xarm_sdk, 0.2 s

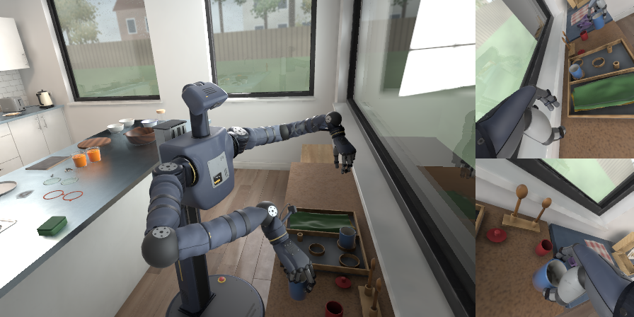R 529 -226 105, 1 0 -100, 95 -30 1, 50, tips 15 14 125, 24 79 125, 6 79 125, -10 42 56, -22 41 52. L 521 358 225, 0 0 -100, -70 71 0, 40, tips 15 -20 125, 24 -74 126, 6 -75 126, -10 -41 66, -21 -39 59. Base. Camera 739 -858 768, -49 79 -37, 86 50 -7
right.set_servo_cartesian([528.5, -225.6, 104.9, 179.7, -0.1, 72.4])
right.set_gripper_position(443)
right.move_thumb(14.8, 13.9, 124.6)
right.move_index(24.4, 78.7, 125.4)
right.move_middle(6.4, 79.1, 125.1)
right.move_ring(-9.6, 41.8, 56.5)
right.move_little(-21.7, 41.4, 51.5)
left.set_servo_cartesian([521.1, 358.4, 224.7, 179.7, 0.0, -135.2])
left.set_gripper_position(352)
left.move_thumb(15.0, -19.6, 124.6)
left.move_index(23.7, -74.3, 125.6)
left.move_middle(6.1, -74.5, 125.6)
left.move_ring(-9.6, -40.7, 65.6)
left.move_little(-21.0, -39.4, 59.4)
base.move(0.0, 0.0, 0.0)

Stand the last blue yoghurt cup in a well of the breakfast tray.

right.set_servo_cartesian([547.4, -178.9, 108.1, 180.1, 0.2, 72.0])
right.set_gripper_position(314)
right.move_thumb(17.8, 49.0, 115.4)
right.move_index(22.0, 59.7, 121.3)
right.move_middle(6.0, 60.9, 120.2)
right.move_ring(-9.6, 41.9, 56.3)
right.move_little(-21.5, 41.8, 50.7)
left.set_servo_cartesian([521.7, 358.7, 224.3, 179.7, 0.0, -135.2])
left.set_gripper_position(354)
left.move_thumb(15.1, -19.4, 124.6)
left.move_index(23.7, -74.1, 125.6)
left.move_middle(6.1, -74.6, 125.6)
left.move_ring(-9.7, -40.7, 65.4)
left.move_little(-20.8, -39.4, 59.3)
